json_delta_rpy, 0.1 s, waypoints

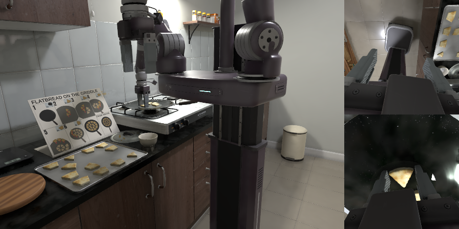R -107 -641 150, 0 0 -100, -1 -100 0, 52. L 349 6 425, 0 0 -100, 0 -100 0, 94. Base. Camera 709 532 464, -64 -72 -26, -74 67 -4

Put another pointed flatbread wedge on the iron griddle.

{"right": {"position": {"x": 0.0, "y": 0.0, "z": 6.0}, "rotation": {"roll": -0.3, "pitch": 0.2, "yaw": 0.3}}, "left": {"position": {"x": 0.2, "y": -0.2, "z": 0.0}}, "base": {"forward": 0.0, "left": -0.3, "turn_left": 0.0}}
